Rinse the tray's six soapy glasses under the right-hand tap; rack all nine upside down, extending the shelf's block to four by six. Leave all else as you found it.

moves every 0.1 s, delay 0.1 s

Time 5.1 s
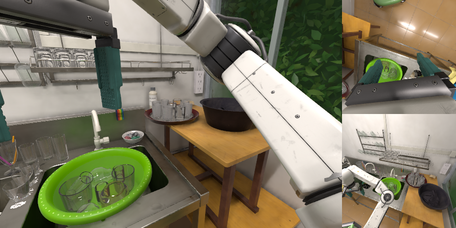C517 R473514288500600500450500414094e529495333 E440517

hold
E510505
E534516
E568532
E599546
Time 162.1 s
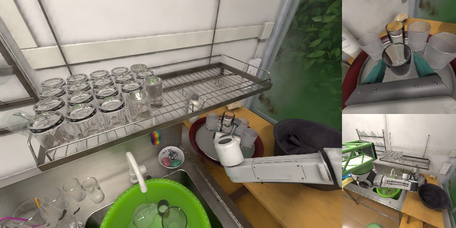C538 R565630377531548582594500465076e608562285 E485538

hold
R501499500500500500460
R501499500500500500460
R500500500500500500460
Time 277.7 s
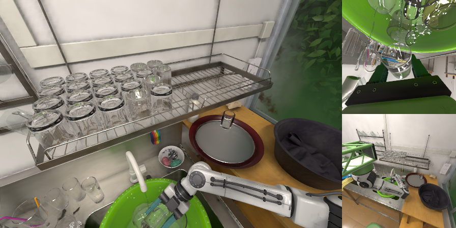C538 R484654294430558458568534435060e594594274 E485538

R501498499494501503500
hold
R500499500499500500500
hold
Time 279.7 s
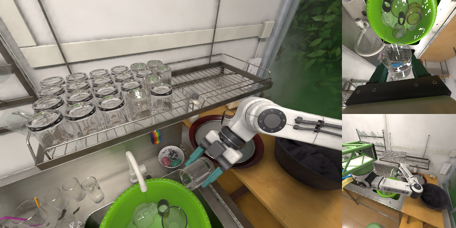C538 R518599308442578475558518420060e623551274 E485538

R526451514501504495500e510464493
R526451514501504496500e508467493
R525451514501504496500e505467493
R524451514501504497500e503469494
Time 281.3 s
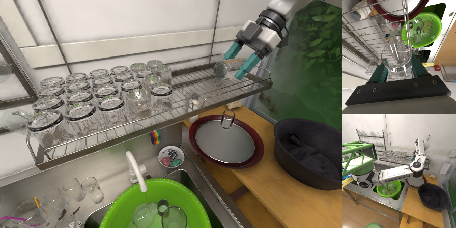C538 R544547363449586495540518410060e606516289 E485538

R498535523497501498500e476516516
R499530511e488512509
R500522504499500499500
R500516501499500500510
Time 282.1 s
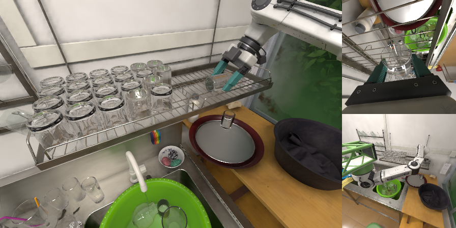C538 R543564374451587492539514409070e596524297 E485538

hold
hold
R500500499501501494500
R500501499502501489500
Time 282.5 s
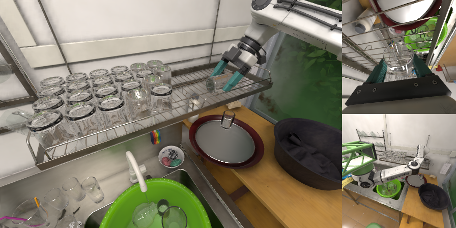C538 R543564374450587492538514409070e596524297 E485538

R499500500504502484500
R500500500504502482500
R500500499504502481500e491481500
R500500499505502481500
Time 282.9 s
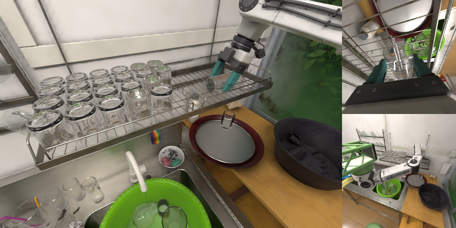C538 R543564374469595497539510408070e594519297 E485538

R500499499505501480500
R500499499505501480500
R500499500505501481500
R501499500506501481500e484485502
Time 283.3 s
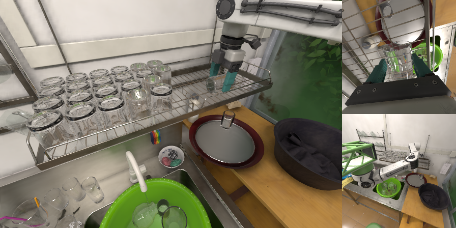C538 R543564373498600505539505408070e589512298 E485538

R500499499506501481500
R500498499506501481500
R500498499506500481500
R500499499506500481500
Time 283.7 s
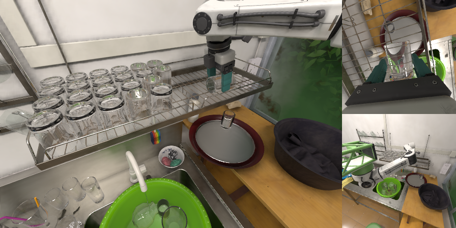C538 R543564373525596513539503408070e582507299 E485538

R499498499507500481500e480492503
R499498500507500482500
R499497499507500482500
R500497499507500482500
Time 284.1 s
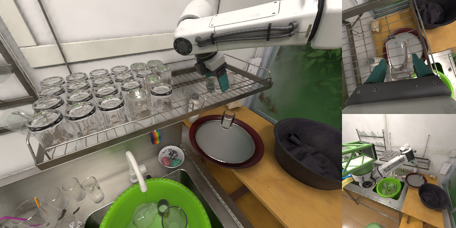C538 R542563373550584522539501408070e574505300 E485538

R499497499506500484500
R499498499504500488500
R500499500502500493500
hold
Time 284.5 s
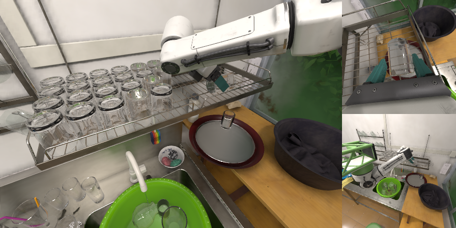C538 R542562373567569528539500408070e567505302 E485538

R500500500
R499500499500500501460
R500500499500500501460
R501500500500500500460
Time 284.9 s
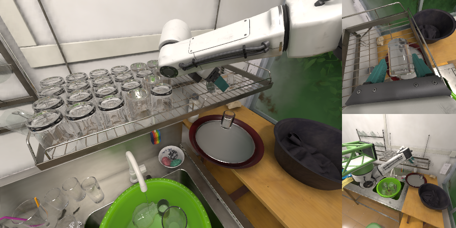C538 R542562373569567529539500408070e566505302 E485538

R500499500
hold
R500499500500500500460
R500500500500500500490
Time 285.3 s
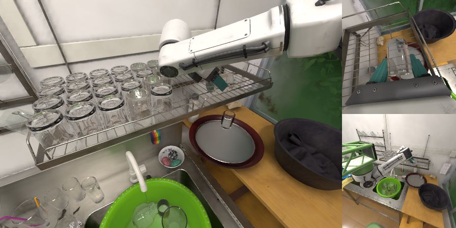C538 R542562373569567529539500408059e566505302 E485538

R500500500501500500490
R500500499500500500490
hold
R500500500500500500500
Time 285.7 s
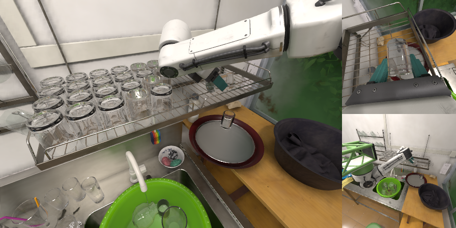C538 R542562373569567529539500408058e566505302 E485538

hold
hold
hold
hold
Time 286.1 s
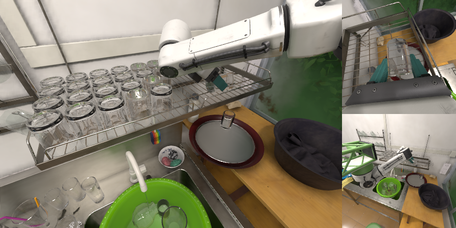C538 R542562373569567529539500408058e566505302 E485538

hold
R500495499498502505500e502494498
R499490498496503510500e505491496
R498484498495504514500
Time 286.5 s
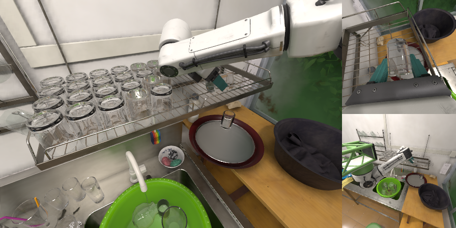C538 R542562373567569527538500408058e567505302 E485538

R497483497495505516500
R496482497495506518500
R495485497495506518500
R494488497495506517500
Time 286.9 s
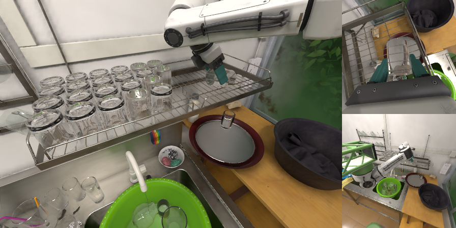C538 R541555372551584518531501405058e571501300 E485538

R493490497496506517500e509497497
R492492497497507518500e511499497
R491493497498507518500e512500497
R490495496498507518500e513501497
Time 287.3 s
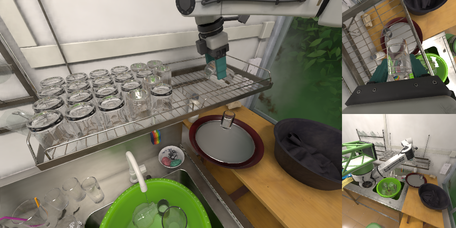C538 R538551371529595509522502402058e575501299 E485538

R489495496498507518500
R490495496497507517500
R489495497497507517500
R488495497498507518500
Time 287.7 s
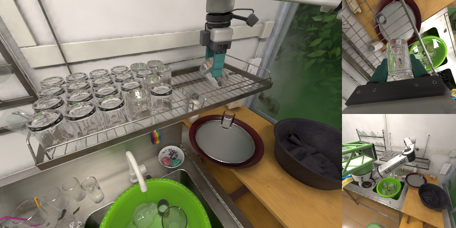C538 R533549369504600504511503401058e580502298 E485538

R487495496499507518500
R485497495499508518500e519506495
R482499494499508518500
R479501493500508517500
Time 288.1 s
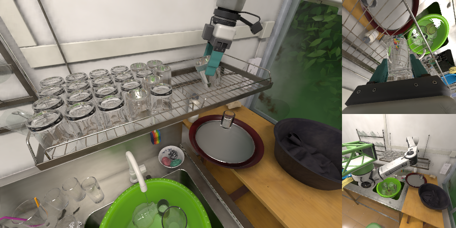C538 R528548368478598502500502400058e587505296 E485538

R476503492501509517500
R472505490502509517500
R470506490502509517500e521516493
R469508489502509517500e519515493
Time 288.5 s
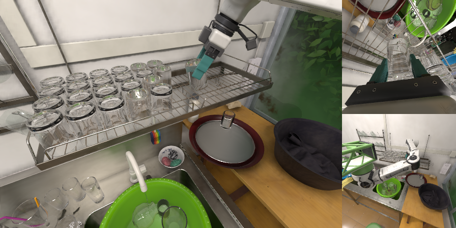C538 R517549365456589508486502401058e596512294 E485538

R469508489503509516500
R474508490503508513500
R479505492502506511500
R489502495
